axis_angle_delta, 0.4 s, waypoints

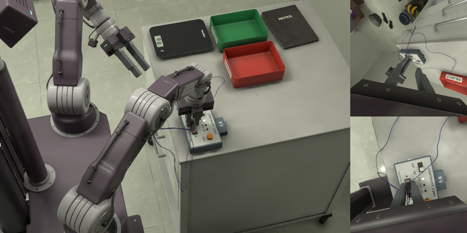R 425 183 703, 0 12 -99, 100 0 0, 17. L 294 351 809, 48 -69 -53, 67 69 -29, 40. Camera 142 -792 2083, 13 59 -80, 97 -23 -1

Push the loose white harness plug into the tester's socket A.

right position: 0.0 -0.5 2.5; rotation: -0.73 0.68 -0.06 0.1; gripper: 3.0
left position: 0.0 0.0 0.0
